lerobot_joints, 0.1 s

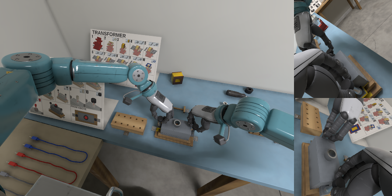R joints 64 44 -79 116 50 -58 28, 438 -95 102, 0 -2 -100, 69 72 -1, 17, tips 16 29 124, 24 61 125, 6 62 125. L joints 82 32 -97 92 104 -48 -44, 439 47 101, 0 0 -100, 7 100 0, 17, tips 16 -29 124, 24 -62 125, 7 -61 125. Torso joints 382. Base. Head 15 48. Camera 120 21 577, 65 17 -74, 26 -97 0
{"right_j1.pos": 64.4, "right_j2.pos": 44.0, "right_j3.pos": -78.7, "right_j4.pos": 115.7, "right_j5.pos": 49.8, "right_j6.pos": -57.6, "right_j7.pos": 28.3, "right_grip.pos": 17, "right_thumb_x.pos": 15.9, "right_thumb_y.pos": 29.5, "right_thumb_z.pos": 123.9, "right_index_x.pos": 24.5, "right_index_y.pos": 60.7, "right_index_z.pos": 125.5, "right_middle_x.pos": 6.3, "right_middle_y.pos": 61.8, "right_middle_z.pos": 125.1, "left_j1.pos": 82.4, "left_j2.pos": 31.9, "left_j3.pos": -97.0, "left_j4.pos": 92.4, "left_j5.pos": 104.5, "left_j6.pos": -47.8, "left_j7.pos": -44.0, "left_grip.pos": 18, "left_thumb_x.pos": 15.5, "left_thumb_y.pos": -29.4, "left_thumb_z.pos": 124.1, "left_index_x.pos": 24.4, "left_index_y.pos": -61.6, "left_index_z.pos": 125.3, "left_middle_x.pos": 6.6, "left_middle_y.pos": -61.1, "left_middle_z.pos": 125.2, "t1.pos": 381.9, "forward.pos": 0.0, "left.pos": 0.0, "turn_left.pos": 0.0, "pan.pos": 15.1, "tilt.pos": 48.0}

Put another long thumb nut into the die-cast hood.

{"right_j1.pos": 64.6, "right_j2.pos": 44.1, "right_j3.pos": -78.6, "right_j4.pos": 115.9, "right_j5.pos": 50.2, "right_j6.pos": -57.7, "right_j7.pos": 28.0, "right_grip.pos": 2, "right_thumb_x.pos": 17.9, "right_thumb_y.pos": 47.0, "right_thumb_z.pos": 118.5, "right_index_x.pos": 22.6, "right_index_y.pos": 51.1, "right_index_z.pos": 122.4, "right_middle_x.pos": 5.8, "right_middle_y.pos": 52.0, "right_middle_z.pos": 121.1, "left_j1.pos": 82.7, "left_j2.pos": 32.0, "left_j3.pos": -96.9, "left_j4.pos": 92.7, "left_j5.pos": 104.4, "left_j6.pos": -47.9, "left_j7.pos": -43.7, "left_grip.pos": 3, "left_thumb_x.pos": 16.0, "left_thumb_y.pos": -46.6, "left_thumb_z.pos": 118.4, "left_index_x.pos": 22.5, "left_index_y.pos": -51.3, "left_index_z.pos": 121.7, "left_middle_x.pos": 6.1, "left_middle_y.pos": -53.4, "left_middle_z.pos": 121.5, "t1.pos": 381.9, "forward.pos": 0.0, "left.pos": -0.2, "turn_left.pos": 0.0, "pan.pos": 15.0, "tilt.pos": 48.0}
